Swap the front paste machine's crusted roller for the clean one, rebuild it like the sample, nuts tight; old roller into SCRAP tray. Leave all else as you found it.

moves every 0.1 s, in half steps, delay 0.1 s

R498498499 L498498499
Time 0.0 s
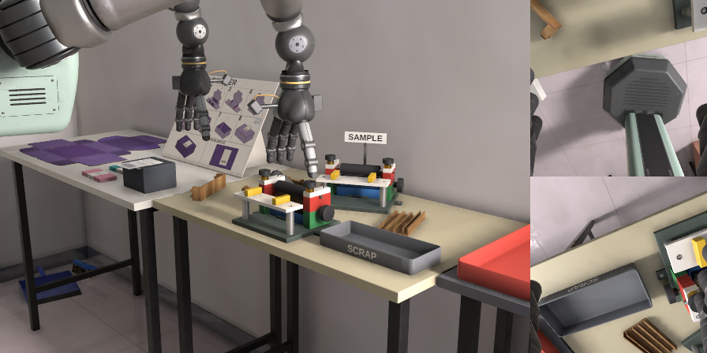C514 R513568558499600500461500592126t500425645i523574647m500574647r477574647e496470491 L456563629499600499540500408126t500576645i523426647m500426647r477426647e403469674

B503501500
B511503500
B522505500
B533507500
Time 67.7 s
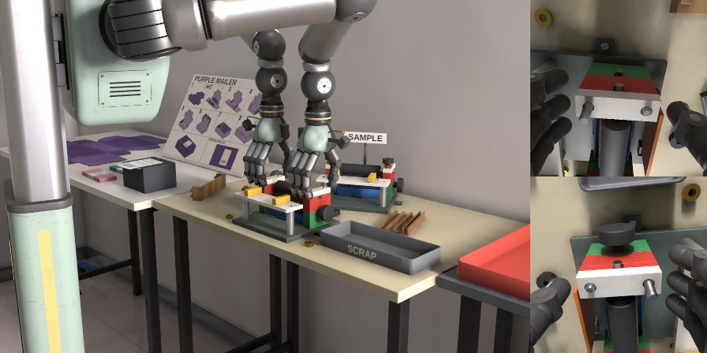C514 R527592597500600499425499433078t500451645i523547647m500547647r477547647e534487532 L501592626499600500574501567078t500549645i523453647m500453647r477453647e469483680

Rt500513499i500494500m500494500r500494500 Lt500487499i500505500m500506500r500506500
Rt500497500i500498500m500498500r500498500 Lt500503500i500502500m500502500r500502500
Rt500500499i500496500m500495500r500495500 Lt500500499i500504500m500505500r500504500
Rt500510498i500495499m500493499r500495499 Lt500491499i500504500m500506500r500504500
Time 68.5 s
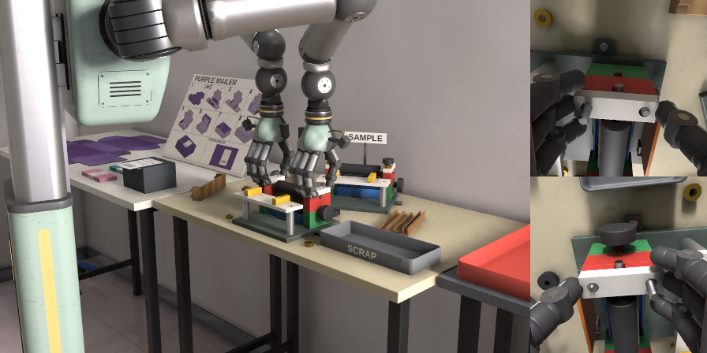C514 R528592597500600500425500433064t500463645i523531646m500544647r477532646e534486532 L502592627499600500574501567063t500538645i523468646m500457647r477468646e469483681

Rt500509499i500502501m500485499r500502501 Lt500490499i500499501m500515499r500499501
R492496494t500505500i500504501m500487500r500504501 L494496495t500493499i500496501m500513499r500496501
R494484495t500504500i500505501m500488500r500505501 L494482495t500495500i500494501m500511500r500495501
R495472496t500504500i500504501m500490500r500505501 L494466495t500496499i500495500m500510499r500495500
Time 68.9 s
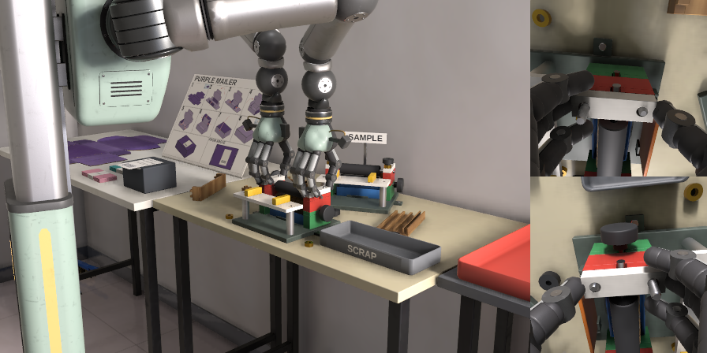C514 R528591597500600500425499433064t500462645i523529646m500544647r477530646e534486532 L502592627499600500574501567064t500537645i523471646m500456647r477471646e469483681

R495462496t500504499i500504500m500492499r500504500 L495458496t500496499i500496500m500508499r500496500
R497460498t500503499i500503500e496472495 L496454502t500496499i500497500r500497500
R504456495r500502500 L496452519t500496500m500506500
R513456492t500504500m500494500 L495452541i500498500r500498500
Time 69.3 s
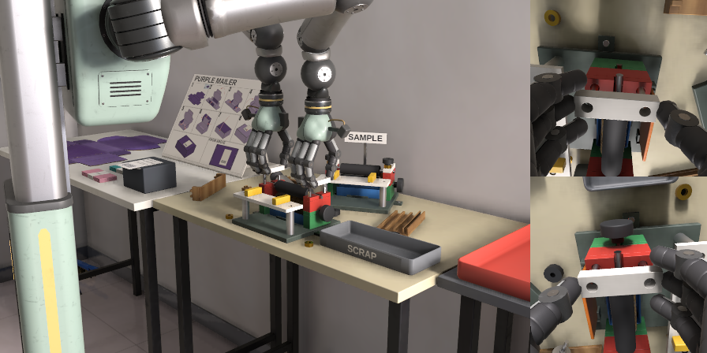C514 R527585597500600500425500433065t500460645i523534646m500542647r477535646e534482530 L501584627499600500574501567065t500540645i523466646m500457647r477466646e466478682

R540458487i500501500r500501500 L493460570t500497500
R564462480t500503500r500501500 L491470593m500506500e437478548
R576476474i500501500 L491482600
R584484470 L491488603
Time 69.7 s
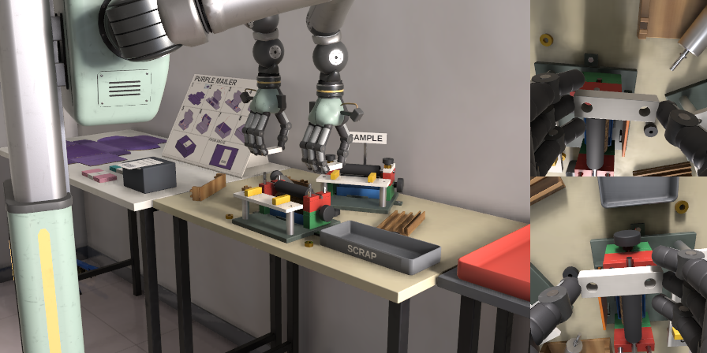C514 R535576594500600500425499433066t500460645i523535646m500543647r477536647e533477526 L500576641499600499574501567065t500540645i523464646m500457647r477465646e455472690

R584490467t500504500 L489492602
R585494469500500500500t500505500 L490496604
R585500469r500499500 L490500604
R584508470i500499500m500493499 L489504602e459506522
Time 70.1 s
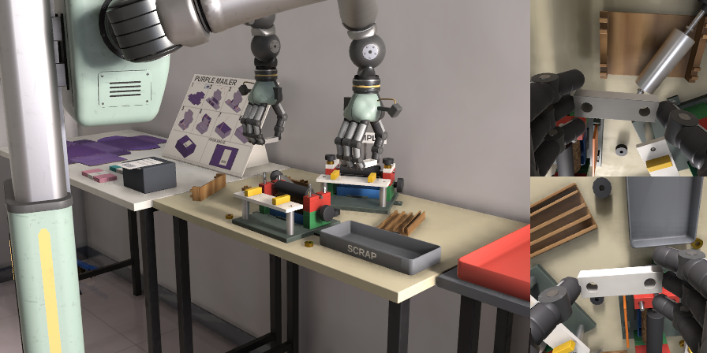C514 R554574588499600500425499433066t500460645i523535646m500543647r477536647e533476522 L498574664499600499574501567065t500540645i523464646m500457647r477465646e441473700

R581520471 L489512599e464508518
R579532471 L491524600e474516515
R569548474t500504499i500501500m500494500r500501500 L493538594
R559560477 L493550584e489540514
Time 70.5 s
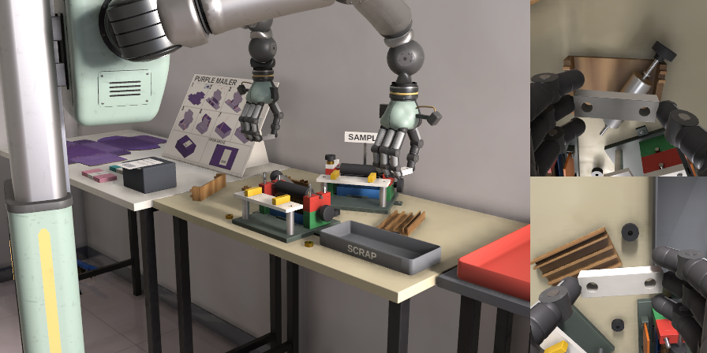C514 R573578582499600500425499433065t500460645i523535646m500543647r477535647e534480524 L496577686499600499574502567065t500540645i523464646m500457647r477465646e431475705

R546572482t500503499 L492568571e498554513
R535580486501500498500t500503500 L494580558e504564511
R522582491 L496588539e514566505
R513580492t500504500e498570526 L497590525e520556500
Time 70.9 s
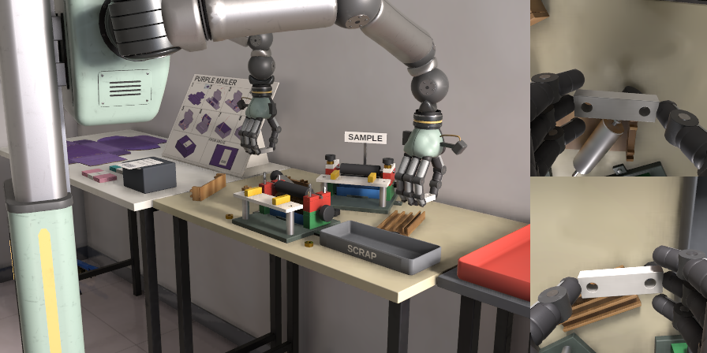C514 R584594578498600500425499433066t500460645i523536646m500543647r477536647e535491530 L495592703499600499574502567065t500540645i523464646m500457647r477465646e430486708

R506568495t500506500i500499500m500492500r500499500 L497576510
R501550496m500492499 L498556503
R497522498m500493499 L500528497
R497506498 L498508496
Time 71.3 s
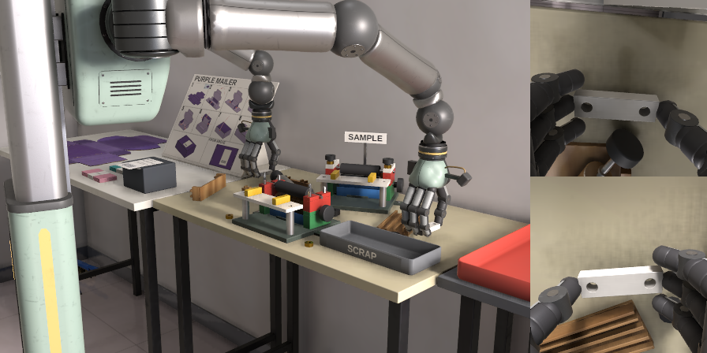C514 R586609577499600500426499433065t500460645i523535646m500542647r477536647e535502534 L494609707499600499574501567065t500540645i523464646m500457647r477465646e433496708

Rt500504500
Rm500494500
Ri500501500r500501500
Rt500503499
R496498495
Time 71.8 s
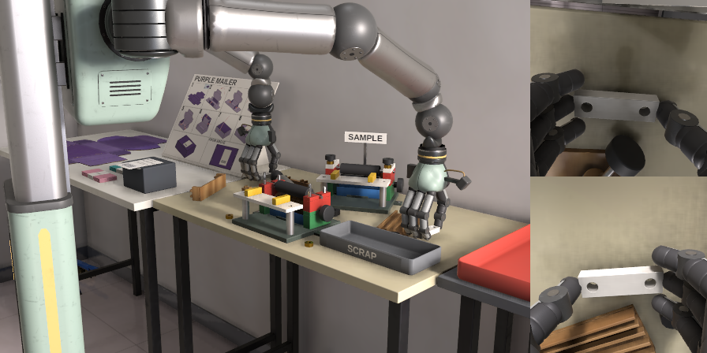C514 R586610577499600500426499433066t500460645i523535646m500543647r477536647e535503534 L494610706499600499574501567065t500540645i523464646m500457647r477464646e433497708

L500496497
Rt500504500m500493500
Rt500505500i500499500m500492500r500499500
Rt500506500
Rm500493499
R498502499 L500502497
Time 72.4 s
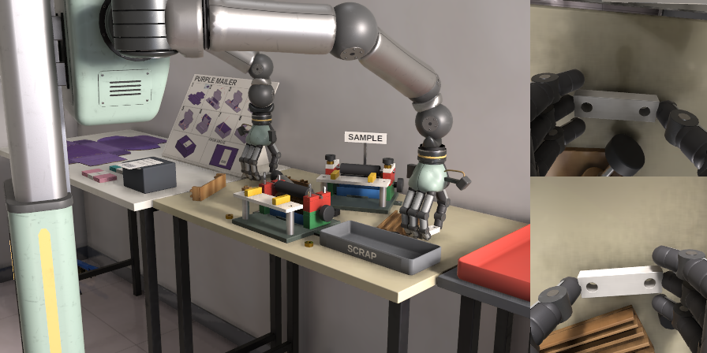C514 R586610577499600500425499433065t500460645i523535646m500542647r477536647e535503534 L494610706499600499574501567065t500540645i523464646m500457647r477464646e433496708

R498510499498500499500t500504499 L501508498
R498514499m500494500 L500512500
R498512499498500499500t500503500i500501500r500501500 L498514499
R497508498 L498508499
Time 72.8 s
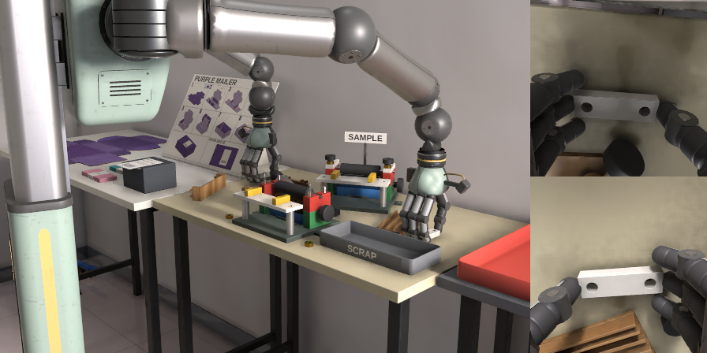C514 R586612577499600499425499433066t500460645i523535646m500543647r477535647e534505535 L495613707499600499574501567065t500540645i523464646m500457647r477464646e434498708

L498502499500500500500
R498500496
Rt500505499i500499500m500493499r500499500
Rt500506499m500492499
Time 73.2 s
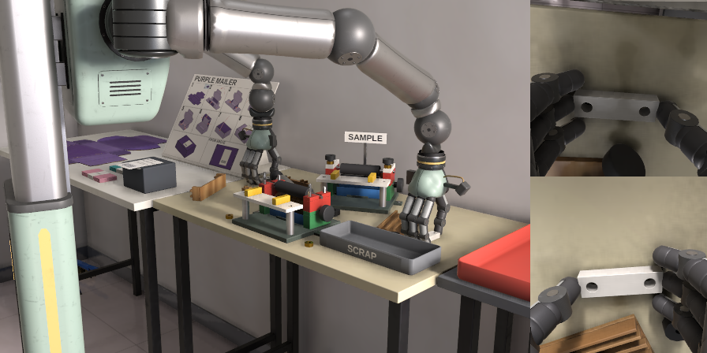C514 R586613577500600499426499433066t500459645i523536646m500542647r477536647e534505536 L495614707499600499574501567065t500540645i523464646m500457647r477464646e434498707

Rt500503500m500496500 Lt500498500m500503500
Rt500499500i500501500m500500501r500501500 Lt500501500m500500501
Rm500501500 Lm500499500
Rt500499500i500502500r500502500 Lt500501500i500499500r500499500
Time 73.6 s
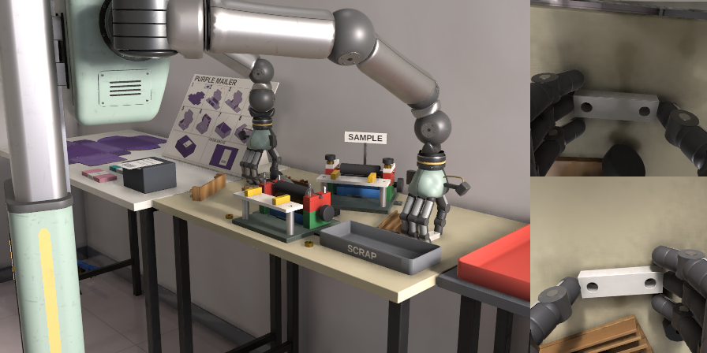C514 R586613577500600499426499433068t500459645i523536646m500544647r477536647e534505536 L495614707499600499574501567068t500541645i523464646m500456647r477464646e434498707

Rt500498500i500502500m500501500r500502500 Lt500501500i500498500m500499500r500498500
Rt500498500i500503500m500501500r500503500 Lt500502500i500497500m500499500r500497500
R497488498t500495500i500506500m500505500r500506500 L500486497t500505500i500494500m500495500r500494500
R497470498t500492500i500511500m500508500r500511500 L498468499t500508500i500489501m500492500r500489501
R498466496t500492500i500511500r500510500 L498466499t500508500i500489501r500489501
Rm500504500 L498480496i500492500r500492500
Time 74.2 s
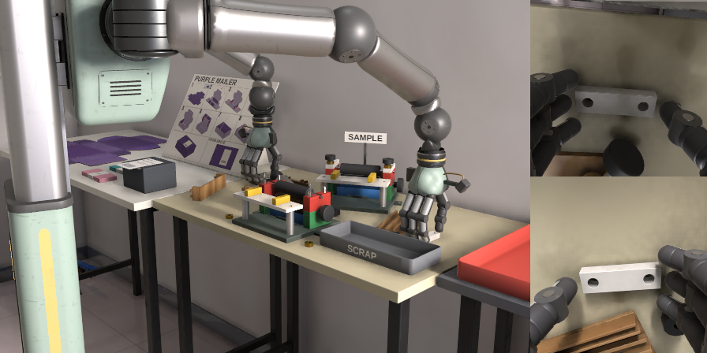C514 R586611577500600499425499433076t500455645i523541646m500548647r477542647e534504535 L495611707499600499574501567075t500545645i523459646m500452647r477459646e433497708

Rm500500499 Lm500499500
Rm500498500 Lm500501500
Rr500501500 Lm500502500
L498486496t500495500i500504500m500501499r500503500
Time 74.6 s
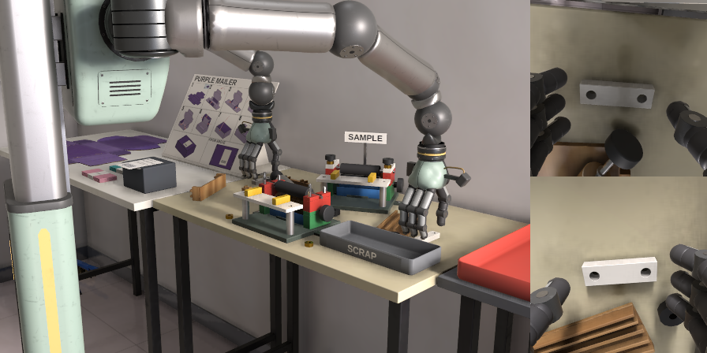C514 R586609577500600499426499433084t500450645i523549646m500551647r477548647e535502534 L495609707499600499574501567084t500550645i523451647m500448647r477451647e433496708

Rm500499500 L498466496t500492500i500507500m500504499r500507500
L501442486t500489500i500510500m500507500r500510500
L502422467i500511500m500510500r500512500e500464497
L509416447i500512500m500512500r500512500e508460493
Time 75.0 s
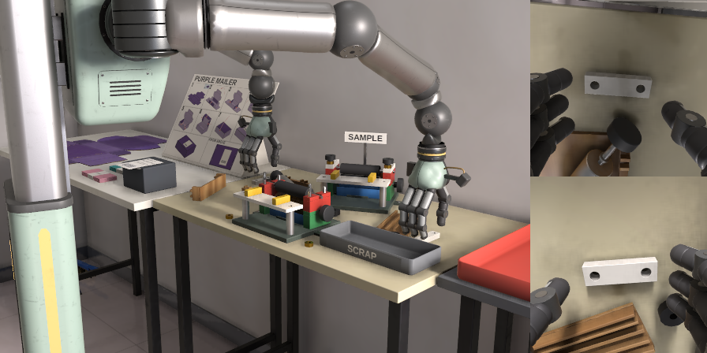C514 R586609577500600499426499433083t500449645i523549646m500549647r477549647e535502534 L495602705499600499574501567075t500544645i523457646m500452646r477456647e431493708

L514426428t500495500i500511500m500512500r500511500e518464489
L514444414t500493500i500505500m500512500r500505500e528476486
L517456403t500495500i500505500m500505500r500504500e540476480
L518470399t500495500m500505500e551486475
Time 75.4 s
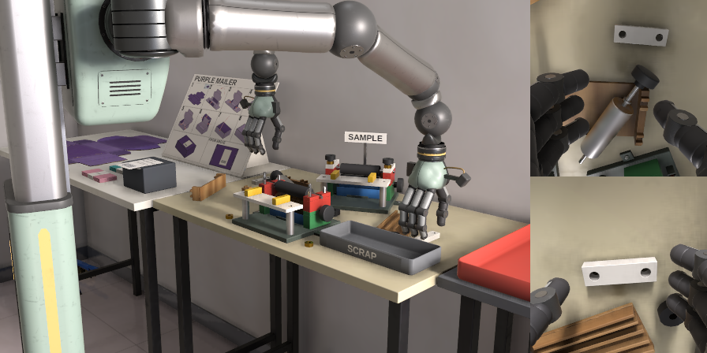C514 R586609577500600499426499433083t500449645i523549646m500549647r477549647e535502534 L498586691499600500574501567055t500538645i523468647m500465647r477469647e433485707

L519478397t500498500i500501500m500501500r500501500e556490472
L518486394t500492498i500503499m500505499r500504499
L518490394t500498500i500501500m500501500r500501500
L518496394t500496499i500502500m500502500r500502500
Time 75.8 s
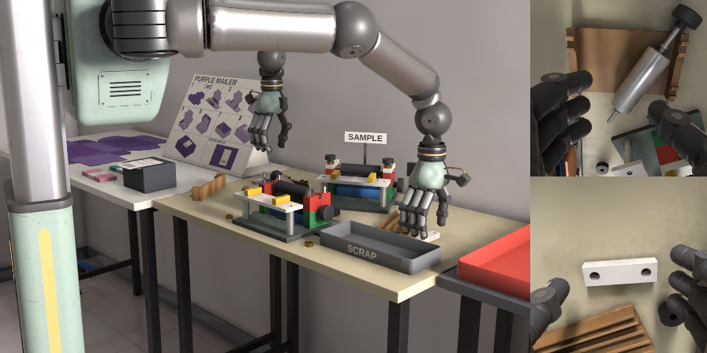C514 R586609577500600499426499433083t500449645i523549646m500549647r477549647e535502534 L502581669499600500574501567046t500533645i523471646m500469647r477470647e443482701

L518500394t500500501i500499500r500499500e572488446
L519500397i500499500e570478440
L519502397e566488437
L517506396
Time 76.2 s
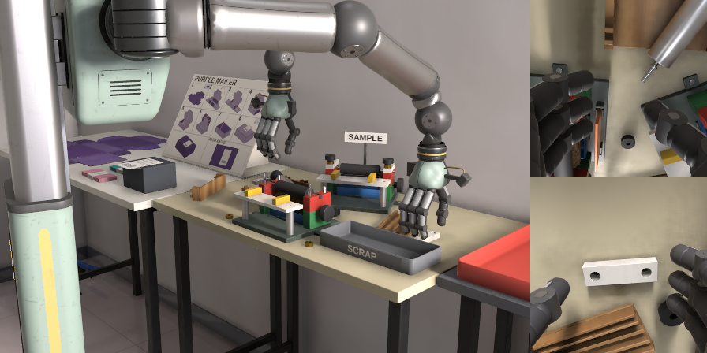C514 R586609577500600499426499433083t500449645i523549646m500549647r477549647e535502534 L507581646499600500574501567042t500531645i523471646m500471647r477471646e458479690

L517508396
L518514399
L517522403
L513530425
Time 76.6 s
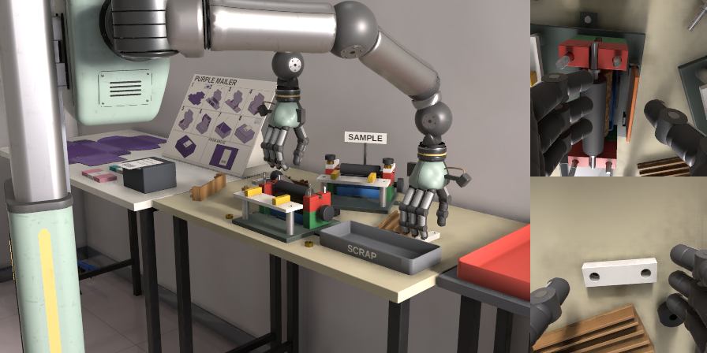C514 R586609577500600499426499433083t500449645i523549646m500549647r477549647e535502534 L512584623499600500574501567042t500531645i523471646m500471647r477471646e472481676

L506540455
L501542481
L498542496e510520487
L497530500e506514492
